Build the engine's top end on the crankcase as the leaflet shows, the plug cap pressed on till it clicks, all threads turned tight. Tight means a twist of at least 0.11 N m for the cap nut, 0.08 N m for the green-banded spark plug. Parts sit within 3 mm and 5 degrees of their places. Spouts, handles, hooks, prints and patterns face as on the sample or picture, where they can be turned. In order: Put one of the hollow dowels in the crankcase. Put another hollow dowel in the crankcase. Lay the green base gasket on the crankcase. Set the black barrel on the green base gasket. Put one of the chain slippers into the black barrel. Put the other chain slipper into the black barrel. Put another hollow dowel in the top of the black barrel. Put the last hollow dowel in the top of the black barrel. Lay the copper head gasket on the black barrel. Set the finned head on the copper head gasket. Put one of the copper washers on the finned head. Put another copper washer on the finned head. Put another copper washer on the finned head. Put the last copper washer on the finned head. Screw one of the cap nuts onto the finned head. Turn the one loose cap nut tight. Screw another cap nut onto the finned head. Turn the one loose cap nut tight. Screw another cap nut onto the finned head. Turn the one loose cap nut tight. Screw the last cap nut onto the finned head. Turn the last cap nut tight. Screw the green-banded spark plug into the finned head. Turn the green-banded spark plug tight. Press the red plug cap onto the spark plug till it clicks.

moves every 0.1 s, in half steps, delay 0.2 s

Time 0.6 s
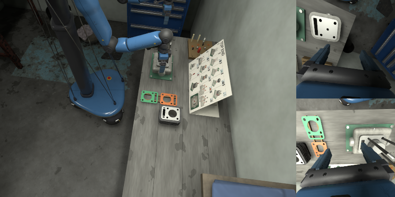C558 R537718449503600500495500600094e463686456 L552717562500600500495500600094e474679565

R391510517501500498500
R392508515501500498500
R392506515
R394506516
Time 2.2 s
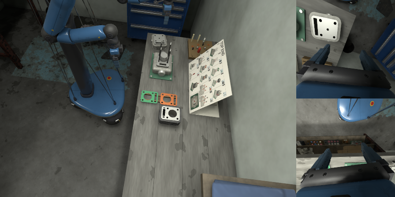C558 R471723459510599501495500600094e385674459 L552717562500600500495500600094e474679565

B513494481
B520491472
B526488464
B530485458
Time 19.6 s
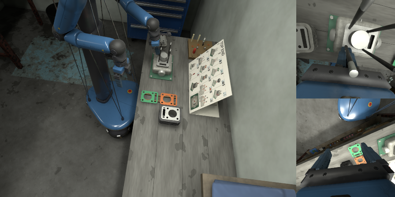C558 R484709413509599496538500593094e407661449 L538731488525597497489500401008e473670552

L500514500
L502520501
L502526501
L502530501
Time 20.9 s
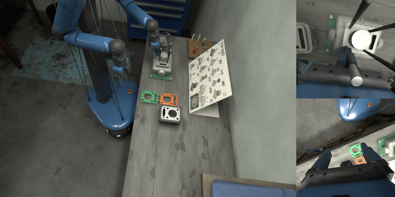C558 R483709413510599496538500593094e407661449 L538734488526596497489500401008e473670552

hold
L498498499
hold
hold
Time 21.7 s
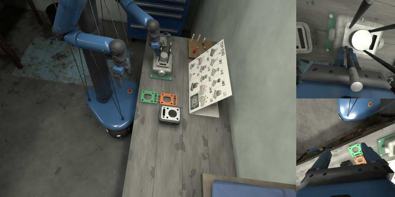C558 R484709413509599496538500593094e407661449 L538734488525597497488500401016e473670552

L516472547483500507500
L534474546485498508500
L564482537492496507500
L596488529497494505500
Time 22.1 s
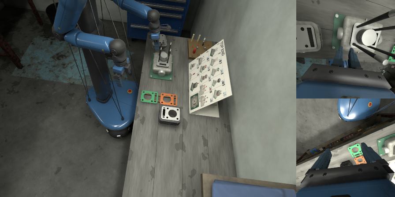C558 R484709413510599496538500593094e407661449 L537727498520597484487487402021e460666551

L610496523502490505500
L611504517504488505500
L610506511505488503500
L609508509506488501500
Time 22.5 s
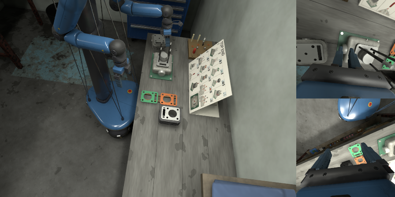C558 R484709412509599496538500593094e406661449 L558725503517597483493484402021e468672534

L608510506506488501500
L608510506506486501500
L610512507507486499500
L610514507506486497500
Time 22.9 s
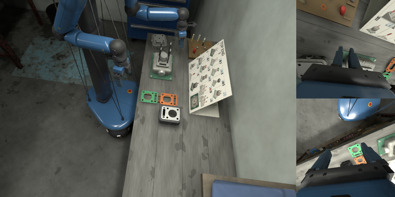C558 R484709413510599496538500593094e407661449 L582728505517598488503488401021e492676527

L610516511506484497500
L609516517507480495500
L608518524506478492500
L601522527506476492500
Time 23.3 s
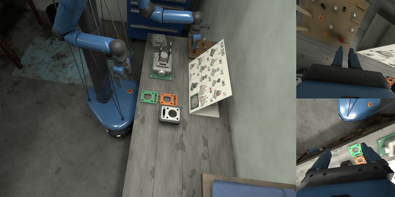C558 R484709413509599496538500593094e407661449 L607731507519598496514493401021e514673523

L583522527508478493500
L562522524507480495500
L539518516506484497500
L524512511505488498500
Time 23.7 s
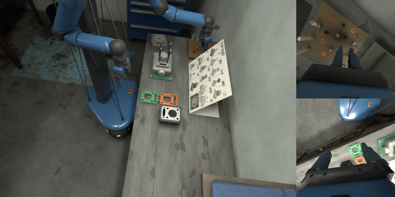C558 R484709413509599496538500593094e407661449 L627736512523597504530497405021e534666521

L513508505503492499500
L507506504503496499500
hold
hold
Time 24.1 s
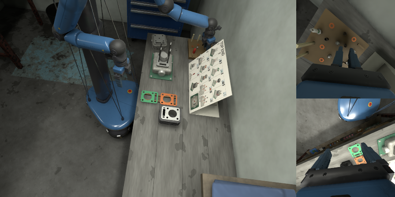C558 R484709413509599496538500593094e407661449 L633739514523597509538500408021e542661520

L500500500
hold
L500502500
L498520499
L498536499
L498532499
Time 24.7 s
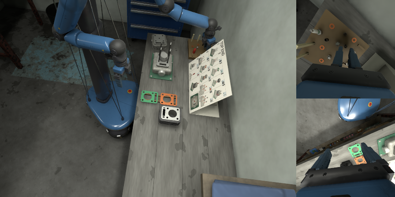C558 R484709413509599496538500593094e407661449 L633739514523597510538500408021e543661520

L500520500
L499510502
hold
L498500499
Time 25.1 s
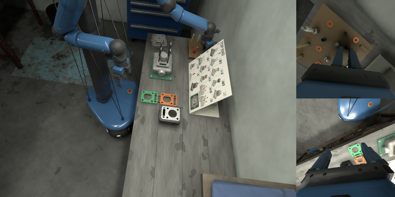C558 R484709413509599496538500593094e407661449 L633746514523597510538500408021e545659519

L498500499498498499479
hold
L500500500500500500500
hold
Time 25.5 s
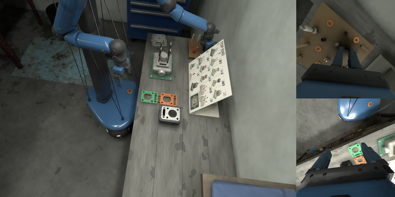C558 R484709413509599496538500593094e407661449 L632746514523597510539500408021e545659519

hold
hold
hold
hold
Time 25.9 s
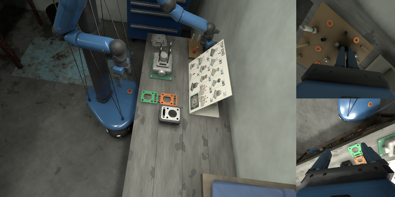C558 R484709413509599496538500593094e407661449 L632746514523597510539500408010e545659519

L503474504500496500500
L503448506500492500500
L507428513500482500500
L509416521500474500500
L514408525499472502500
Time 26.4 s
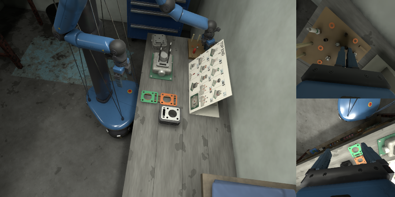C558 R484709413509599496538500593094e407661449 L633741515523597510542500409010e543661520

L515408526501472503500
L515408526502470501500
L515410526500470500500
L514410525500472500500
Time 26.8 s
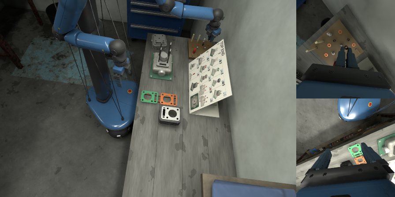C558 R484709413509599496538500593094e407661449 L636721520520597515559500419010e544660521

L513412523500472500500
L510430519500478500500
L508450515502484501500
L503474506
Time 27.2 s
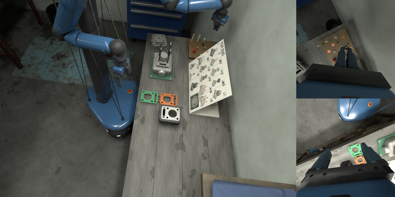C558 R484709413509599496538500593094e407661449 L639701525517597519576499435010e550656522

L502494501499498502500
L500500500
hold
hold
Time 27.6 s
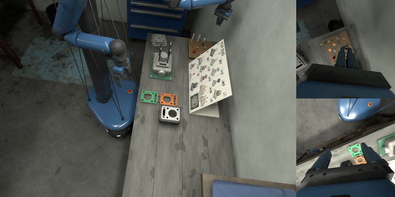C558 R484709413509599496538500593094e407661449 L640695527515597520580500440010e553653522

hold
hold
hold
L499500502
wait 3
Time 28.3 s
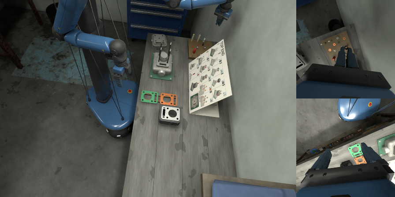C558 R484709413509599496538500593094e407661449 L640695527515597520580500440010e553653522

B499499501
B499496502
L498498499 B499491504
B498485507
B497480509
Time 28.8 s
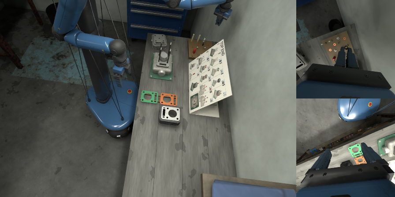C558 R484709412509599496538500593094e406661449 L639695528515597520580500441010e552654522

B497476511
B497472513
B496468516
B496464518
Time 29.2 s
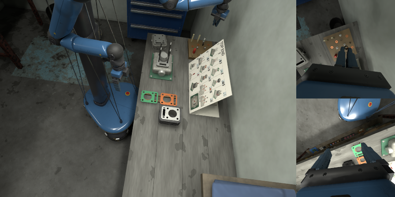C558 R481709405510599496535500594094e403661440 L633695525514597520582500443010e547654517

B496460519
B495457521
B494453523
B494450524
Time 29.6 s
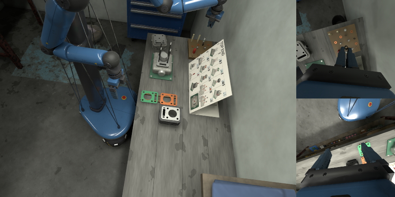C558 R478709392510599497529500596094e398661423 L623695520513597521585500448010e538654508

B494448524
B494446525
B494444527
B494443528
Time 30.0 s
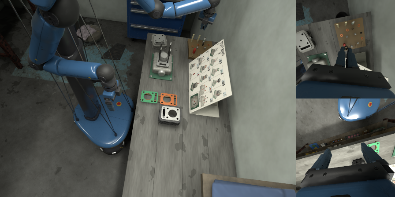C558 R474709374510599498522500597094e392661400 L608694512511597522589500454010e525654495

B494442528
B494442528
B494441528
B494442528
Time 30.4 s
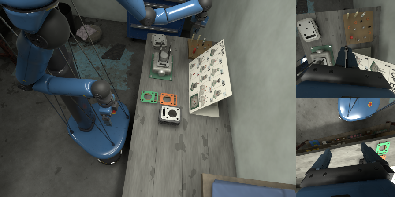C558 R471709353510599499514500599094e388661373 L594695503509597523592500462010e513654478

B494443528
B494444527
B494445526
B494447526
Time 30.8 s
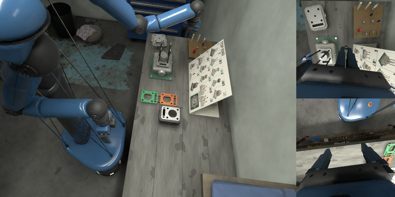C558 R471709332510599500505500600094e386661344 L580694492507597524595500470010e501654460

B494449525
B494452523
B495455521
B496458520
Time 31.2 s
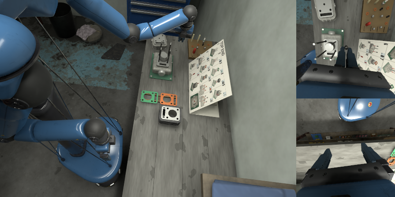C558 R472709313510599500497500600094e386661318 L568694481505597524597500478010e492654443

B496461519
B496466517
B496470514
B496474512
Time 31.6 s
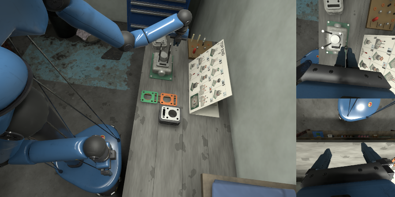C558 R474710298510599501491500600094e388661297 L559694471504597525599500484010e485654429

B497478510
B498483508
B499488506
B499493504
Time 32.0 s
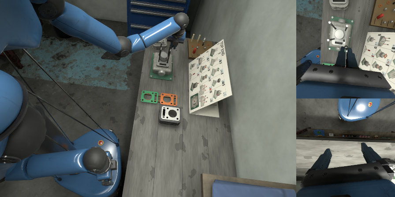C558 R475709289510599501488500599094e390661284 L554694465503597525599500487010e482654419

hold
hold
hold
hold
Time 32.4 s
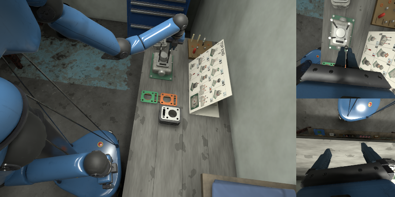C558 R476710287510599502487500599094e390661280 L554694464503597525599500488010e481654417

hold
hold
L501506507
L500516516
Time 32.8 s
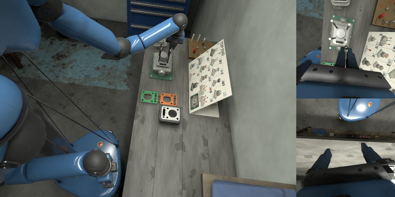C558 R475709288510599501487500599094e390661281 L553695465503597524599500488010e481654417

L500516516
L501512512
L501506507
L500504504
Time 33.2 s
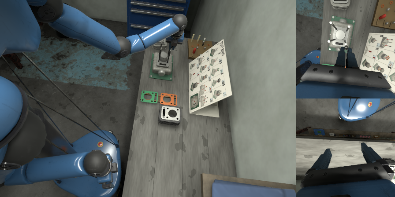C558 R476709287510599501487500599094e390661280 L554697467503597524599500488010e481653418

hold
hold
hold
hold
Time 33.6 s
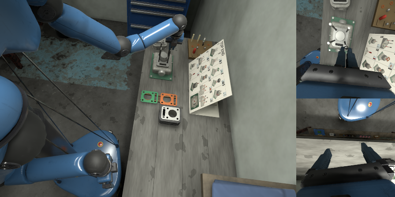C558 R476709287510599501487500599094e390661281 L554698468503597525599500488010e481653418

hold
hold
L500510500
L500522500502500501500
L498524499
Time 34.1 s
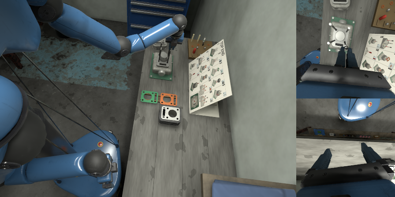C558 R476709288510599501487500599094e390661281 L554698468503597525599500488010e481653418

L500518500
L500510500
hold
hold
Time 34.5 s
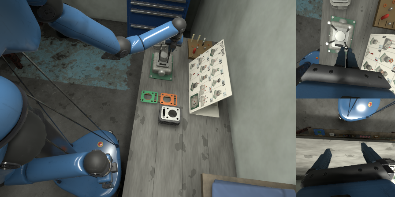C558 R476709287510599501487500599094e390661281 L554703468502597525599501488010e481653418

hold
hold
hold
L502500501
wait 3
